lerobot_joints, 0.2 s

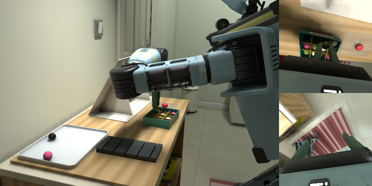R joints 148 83 -103 112 -81 104 -150, 402 -459 215, -1 -1 -100, 0 -100 1, 110. L joints 103 33 -77 114 80 -99 94, 441 117 83, 0 0 -100, 26 -96 0, 21. Torso joints 387. Base. Camera -160 991 423, 60 -75 -27, -78 -63 2
{"right_j1.pos": 147.6, "right_j2.pos": 83.4, "right_j3.pos": -102.5, "right_j4.pos": 112.2, "right_j5.pos": -80.7, "right_j6.pos": 104.3, "right_j7.pos": -150.4, "right_grip.pos": 100, "left_j1.pos": 102.9, "left_j2.pos": 33.2, "left_j3.pos": -76.7, "left_j4.pos": 114.3, "left_j5.pos": 80.3, "left_j6.pos": -99.3, "left_j7.pos": 94.1, "left_grip.pos": 20, "t1.pos": 386.8, "forward.pos": 0.0, "left.pos": 0.0, "turn_left.pos": 0.0}

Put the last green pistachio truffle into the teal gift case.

{"right_j1.pos": 147.5, "right_j2.pos": 83.4, "right_j3.pos": -102.5, "right_j4.pos": 112.2, "right_j5.pos": -80.7, "right_j6.pos": 104.3, "right_j7.pos": -150.4, "right_grip.pos": 100, "left_j1.pos": 102.6, "left_j2.pos": 33.3, "left_j3.pos": -76.9, "left_j4.pos": 114.2, "left_j5.pos": 79.9, "left_j6.pos": -99.0, "left_j7.pos": 93.8, "left_grip.pos": 17, "t1.pos": 386.8, "forward.pos": 0.0, "left.pos": 0.0, "turn_left.pos": 0.0}
